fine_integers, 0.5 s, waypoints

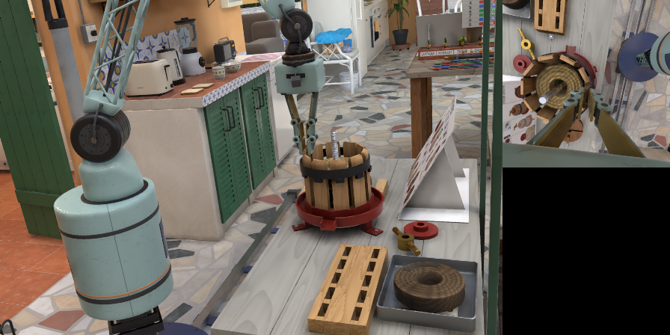R 574 -177 237, -1 1 -100, -76 65 1, 11. Base. Camera 13 -1497 690, 27 91 -33, 94 -32 -13
57424,-17737,23693,13189,-28489,-121,1089,0,0,0

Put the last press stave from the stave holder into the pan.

57483,-17189,22078,13167,-28444,56,2,0,9,2
